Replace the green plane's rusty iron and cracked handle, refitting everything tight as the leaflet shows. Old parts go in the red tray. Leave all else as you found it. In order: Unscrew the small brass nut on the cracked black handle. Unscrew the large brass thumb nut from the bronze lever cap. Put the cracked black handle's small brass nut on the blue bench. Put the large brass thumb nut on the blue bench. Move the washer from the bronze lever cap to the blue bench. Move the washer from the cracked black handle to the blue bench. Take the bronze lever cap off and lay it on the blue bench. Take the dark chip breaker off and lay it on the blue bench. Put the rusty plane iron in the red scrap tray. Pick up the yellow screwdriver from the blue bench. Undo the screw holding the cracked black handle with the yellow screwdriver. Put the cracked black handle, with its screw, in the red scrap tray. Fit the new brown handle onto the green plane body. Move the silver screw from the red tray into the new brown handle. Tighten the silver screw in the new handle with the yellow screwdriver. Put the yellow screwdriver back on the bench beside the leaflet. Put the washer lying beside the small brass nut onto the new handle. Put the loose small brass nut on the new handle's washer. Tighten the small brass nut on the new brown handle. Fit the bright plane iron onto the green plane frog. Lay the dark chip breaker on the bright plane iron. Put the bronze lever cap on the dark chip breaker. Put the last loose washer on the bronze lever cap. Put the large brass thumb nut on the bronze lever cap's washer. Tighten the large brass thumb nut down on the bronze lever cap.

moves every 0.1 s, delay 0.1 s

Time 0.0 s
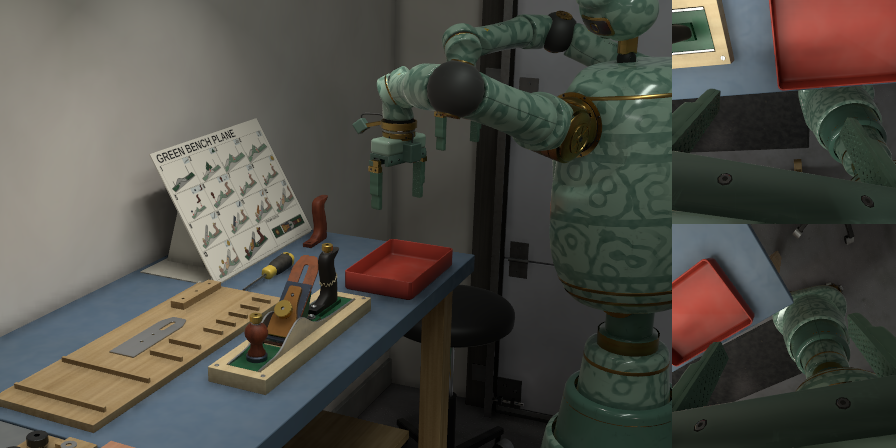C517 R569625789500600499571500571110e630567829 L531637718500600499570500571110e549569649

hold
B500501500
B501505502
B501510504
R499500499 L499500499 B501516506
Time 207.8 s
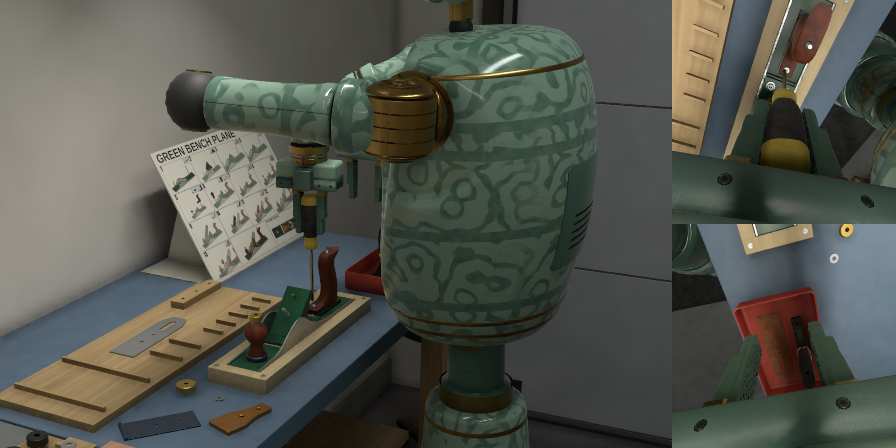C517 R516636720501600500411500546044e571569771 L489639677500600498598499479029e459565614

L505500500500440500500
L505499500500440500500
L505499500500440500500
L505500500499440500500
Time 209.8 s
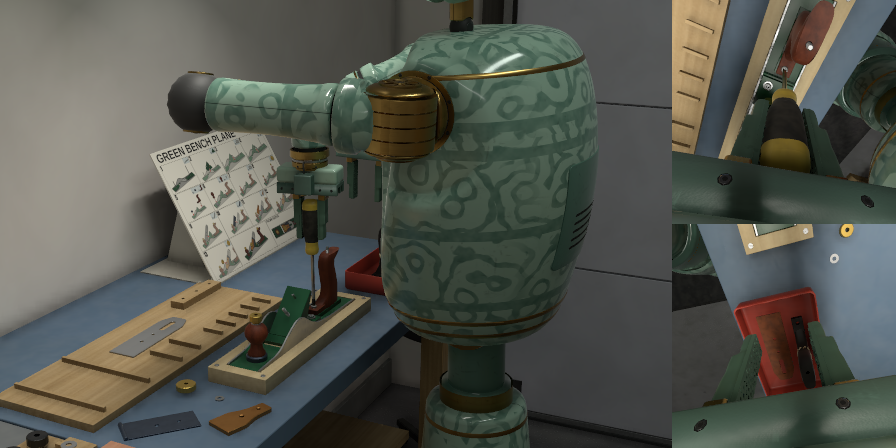C517 R516636720500600500411500546044e571569771 L489641676501600496592498461029e459568615

L503502504503560502500
L504502503503561502500e500535494
L504502503504560501500
L503502503503560500500
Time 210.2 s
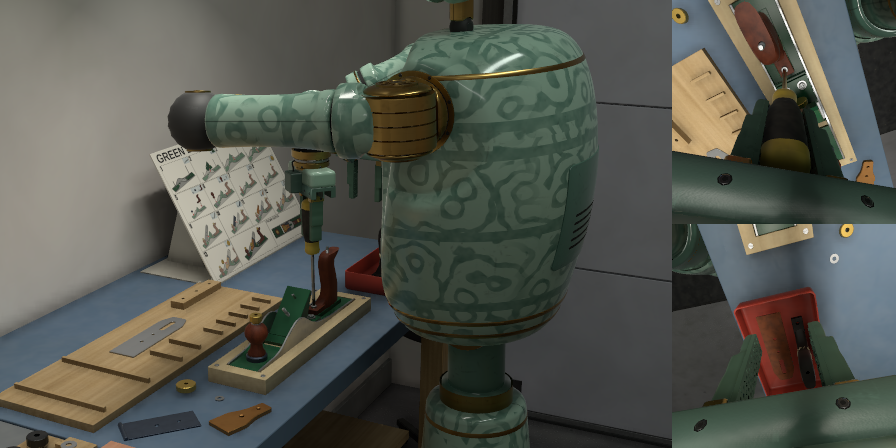C517 R516636720500600500411500546044e571569771 L489641677498600497530498405029e459575615

L504501503503560500500
L504501502503560500500
L505501502503560500500
L505501501503560500500e505534492
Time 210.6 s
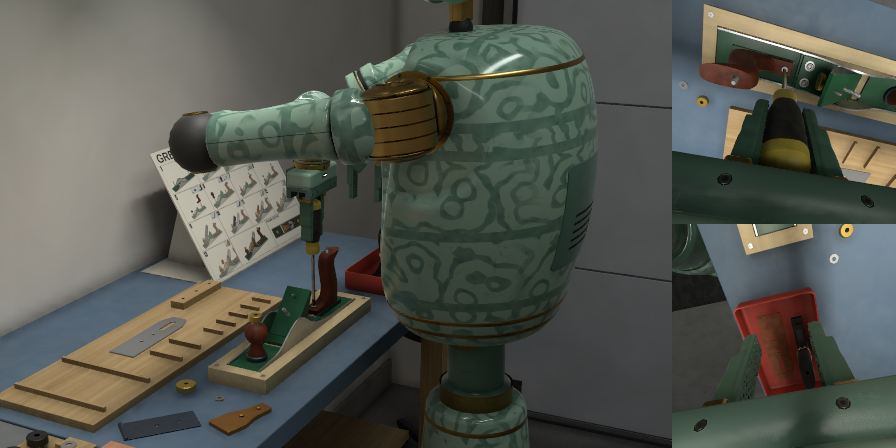C517 R516636720500600500411500546044e571569771 L490641677498600499448498415029e459582613

L505501501503561500500e506535493
L504501500502557500500e506532493
L504501501502537500500
hold
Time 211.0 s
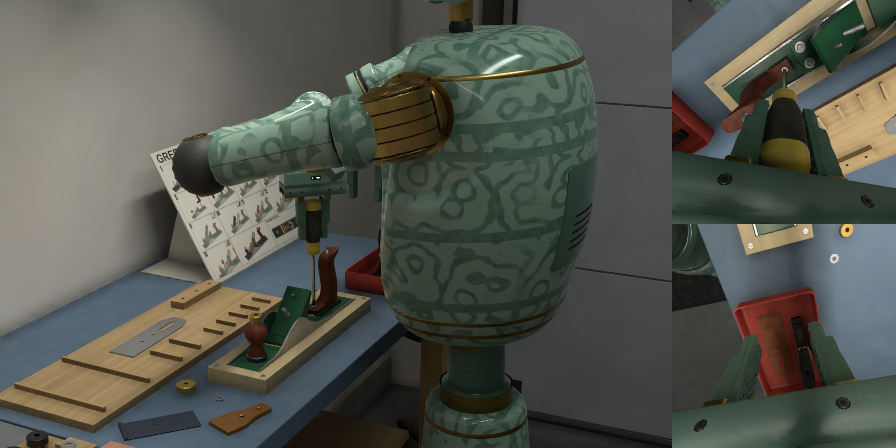C517 R516636720500600500411500546044e571569771 L490641677499600501402500482029e460591611

L503501501
hold
L503500502
L504495502500503500500
